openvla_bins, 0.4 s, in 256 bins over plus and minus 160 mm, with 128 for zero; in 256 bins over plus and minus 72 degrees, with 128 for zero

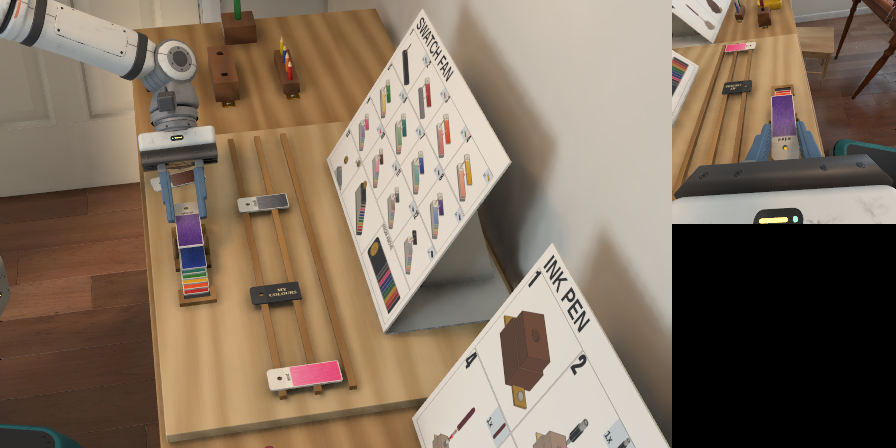R -218 -17 1529, 15 97 -17, -98 13 -14, 35. Camera 1003, 0 -79 -61

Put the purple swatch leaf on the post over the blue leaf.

128 130 129 128 128 128 58
